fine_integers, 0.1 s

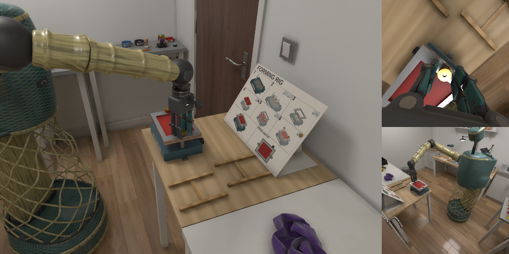R 825 -83 121, 0 -1 -100, -51 -86 0, 39. Base. Camera 1048 -918 706, -18 81 -55, 98 22 0
82485,-8328,12130,30235,-8329,42,3899,0,0,0

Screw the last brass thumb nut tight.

82452,-8333,12061,31350,-1333,56,3900,3,0,-6
